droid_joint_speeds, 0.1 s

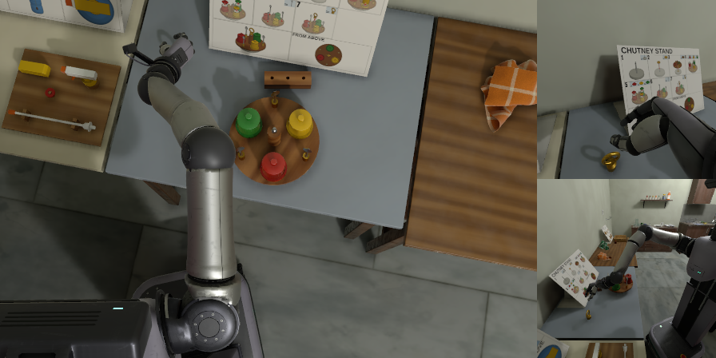R joints 113 15 26 77 57 42 -5, 699 -168 164, 64 25 -72, 37 -93 0, 10, tips 13 23 105, 13 55 106, 5 36 62, -8 34 55. Torso joints 774. Base. Camera 84 -271 1411, 19 -4 -98, -21 -98 0

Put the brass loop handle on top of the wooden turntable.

[-0.05, -0.01, 0.00, -0.03, -0.03, 0.00, 0.04, 0.88, 0.000, 0.000, 0.000, 0.000, 0.000, 0.000, 0.000, 0.000, 0.000, 0.000, 0.000, 0.000, -0.008, 0.000, 0.000, 0.00]
